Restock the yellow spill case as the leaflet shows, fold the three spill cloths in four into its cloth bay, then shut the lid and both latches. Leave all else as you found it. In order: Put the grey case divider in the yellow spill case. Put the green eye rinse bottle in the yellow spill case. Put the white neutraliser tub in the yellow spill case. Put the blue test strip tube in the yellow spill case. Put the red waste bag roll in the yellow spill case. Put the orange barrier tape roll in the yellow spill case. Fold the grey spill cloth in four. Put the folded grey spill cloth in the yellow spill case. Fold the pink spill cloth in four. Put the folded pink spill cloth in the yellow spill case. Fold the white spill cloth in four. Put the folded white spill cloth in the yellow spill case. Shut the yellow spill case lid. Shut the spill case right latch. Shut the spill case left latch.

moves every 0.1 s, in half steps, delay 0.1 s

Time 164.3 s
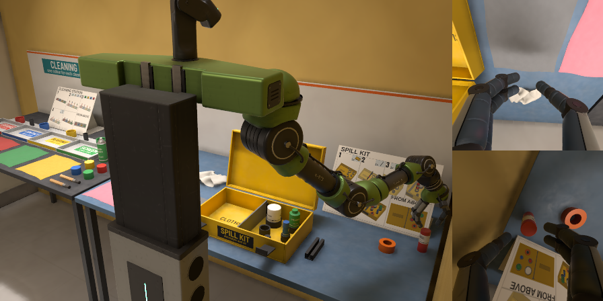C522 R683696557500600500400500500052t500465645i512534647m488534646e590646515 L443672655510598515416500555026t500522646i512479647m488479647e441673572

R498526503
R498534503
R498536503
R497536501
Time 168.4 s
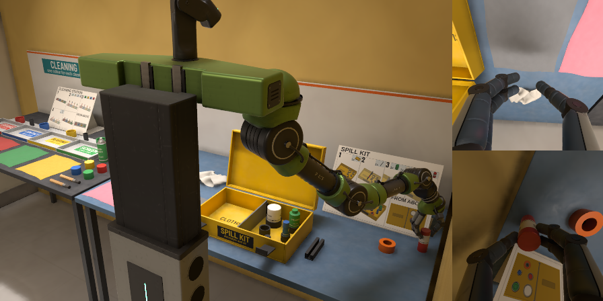C522 R683709558500600500400500500026t500478645i512521647m488522646e590645515 L443672655510598515416500555026t500522646i512479647m488479647e441673572

R490470496
R482458495
R461448494500498500500
R439444492500496500500
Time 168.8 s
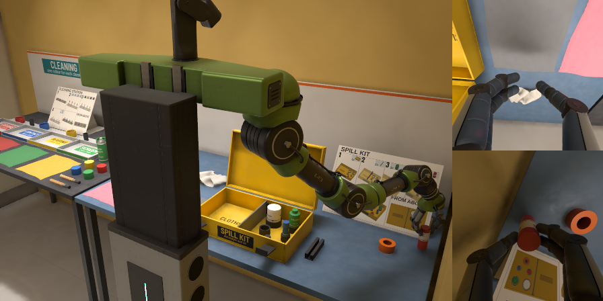C522 R681704558500600500400500500026t500478645i512521647m488522646e588648514 L443672655510598515416500555026t500522646i512479647m488479647e441673572

R415446489500494500500
R394450485t500509497i500491497m500492497
R380454484500494500500t500511497i500489497m500491497
R371456483499494502500t500512496
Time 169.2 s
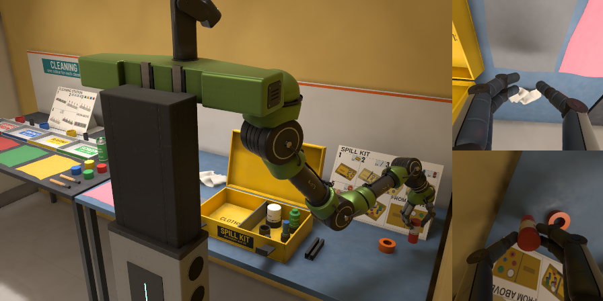C522 R667696556501600500400501497026t500478645i512521647m488521646e577659511 L443672655510598515416500555026t500522646i512479647m488479647e441673572

R371458483499492502500
R370458482499492502500
R369460486501492503500m500491497
R368464488501492503500
